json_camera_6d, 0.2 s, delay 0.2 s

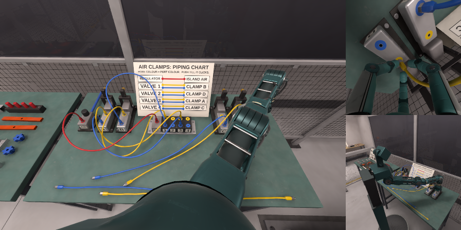R 371 -13 733, -15 26 95, -33 -92 20, 24, tips 0 -20 152, 17 10 153, -18 10 152. Base. Head 13 51. Camera 650, 0 -63 -78
{"arm": {"position": [0.371, -0.013, 0.733], "rotation": [-0.931, 0.284, -0.230, -0.331, -0.922, 0.203], "gripper": 0.024, "thumb": [0.000, -0.020, 0.152], "index": [0.017, 0.010, 0.153], "middle": [-0.018, 0.010, 0.152]}, "base": [0.000, 0.000, 0.000], "head": [0.225, 0.889]}

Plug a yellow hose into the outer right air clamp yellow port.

{"arm": {"position": [0.369, -0.014, 0.733], "rotation": [-0.931, 0.284, -0.229, -0.331, -0.921, 0.204], "gripper": 0.024, "thumb": [0.000, -0.020, 0.152], "index": [0.018, 0.010, 0.153], "middle": [-0.018, 0.010, 0.152]}, "base": [0.000, 0.000, 0.000], "head": [0.227, 0.889]}
